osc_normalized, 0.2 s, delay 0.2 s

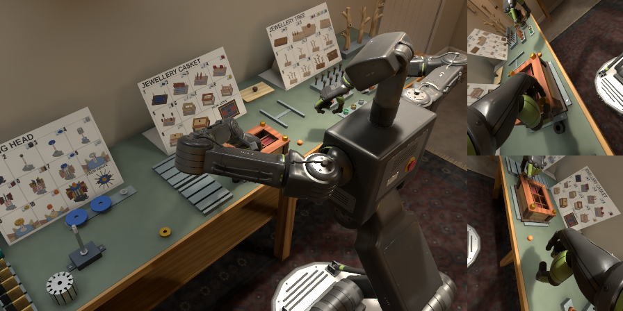R 371 -286 128, 2 0 -100, 66 75 1, 16, tips 17 25 107, 17 69 108, 7 43 74, -10 40 66, -22 39 60. L 416 87 82, 1 2 -100, -6 100 2, 8, tips 18 -31 107, 18 -62 108, 6 -45 63, -10 -43 56, -22 -42 51. Base. Camera -391 886 1125, 56 -50 -67, -67 -74 -1

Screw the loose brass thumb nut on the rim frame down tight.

[0.000, 0.000, 0.000, 0.000, 0.000, 0.000, 0.66, 0.000, 0.000, 0.000, 0.000, 0.000, 0.000, 0.000, 0.000, 0.000, 0.000, 0.000, 0.000, 0.000, 0.000, 0.000, 0.000, 0.000, 0.000, -0.001, 0.016, -0.598, 1.00, 0.000, 0.000, 0.000, 0.000, 0.000, 0.000, 0.000, 0.000, 0.000, 0.000, 0.000, 0.000, 0.000, 0.000, 0.000, 0.000, 0.000, 0.000]
